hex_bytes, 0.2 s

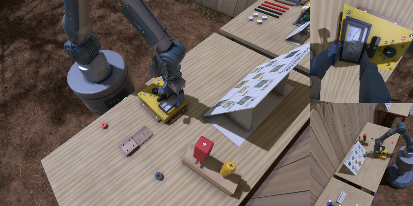R -8 629 446, -6 100 7, -65 -9 76, 53. Base. Camera 697, -11 84 54, 99 13 0

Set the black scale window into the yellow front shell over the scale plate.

80180581680080080086B800800800
